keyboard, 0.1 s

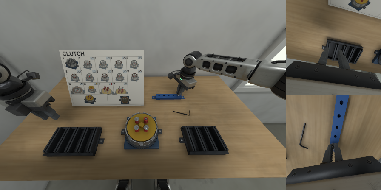R 220 409 402, 0 100 0, -39 0 92, 8. L -360 327 191, 0 100 0, 100 0 0, 30. Base. Head 0 47. Camera 1309, 0 73 68, 100 0 0

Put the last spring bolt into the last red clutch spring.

R> a14 r10 s14 q11 x8
